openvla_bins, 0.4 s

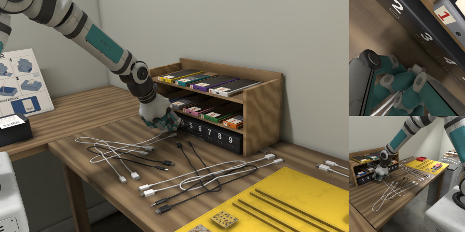R -24 47 1164, 38 70 60, 52 38 -77, 14, tips 0 -12 133, -21 7 91, 8 16 132, 14 0 115, 10 -10 116. Base. Camera 459, -7 -94 -34

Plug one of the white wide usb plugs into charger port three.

140 136 123 125 137 129 0 128 128 128 128 128 128 128 128 128 128 128 128 128 128 128 128 128 128
